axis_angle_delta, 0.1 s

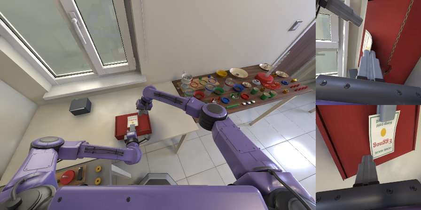R 537 125 110, -8 39 -92, -20 89 40, 0. L 445 166 95, 92 20 -34, -33 -7 -94, 0. Base. Head 0 52. Camera 126 0 727, 62 0 -78, 0 -100 0

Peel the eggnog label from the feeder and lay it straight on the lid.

right position: -0.9 4.4 -1.0; rotation: 0.09 0.01 1.00 0.2
left position: -0.1 0.0 0.0; gripper: 1.0
base: 0.0 0.0 0.0
head: 0.1 0.0
